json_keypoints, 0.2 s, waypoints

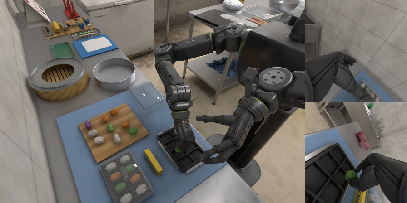R 488 -39 71, 34 0 -94, 5 100 2, 5, tips 12 26 104, 13 51 105, 5 36 58, -8 35 51, -18 34 46. L 545 60 315, 65 -59 -48, -61 -78 14, 81, tips 13 10 103, 18 -89 104, 3 -90 105, -11 -90 102, -24 -88 86. Camera 772 182 671, -40 -57 -72, -82 57 0
{"right": {"points": [447.3, -39.9, 183.6, 486.9, -52.0, 70.3, 488.3, -26.7, 70.9], "thumb": [12.3, 25.9, 103.8], "index": [13.0, 51.3, 104.7], "middle": [5.3, 36.3, 57.7], "ring": [-8.1, 34.7, 51.1], "little": [-18.2, 33.8, 46.1]}, "left": {"points": [466.9, 130.5, 372.1, 514.6, 20.3, 322.0, 575.6, 99.0, 307.8], "thumb": [12.7, 10.3, 103.3], "index": [17.7, -89.0, 104.3], "middle": [3.3, -89.5, 105.3], "ring": [-10.5, -90.1, 102.1], "little": [-23.6, -87.9, 85.7]}}

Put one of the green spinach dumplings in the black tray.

{"right": {"points": [446.5, -38.8, 157.0, 486.8, -47.8, 43.9, 487.8, -27.8, 44.4], "thumb": [12.8, 28.5, 103.2], "index": [13.0, 49.1, 104.1], "middle": [5.2, 36.2, 58.3], "ring": [-8.1, 34.8, 51.0], "little": [-17.7, 33.3, 46.6]}, "left": {"points": [466.8, 130.4, 372.0, 514.6, 20.2, 322.0, 575.6, 98.9, 307.9]}}
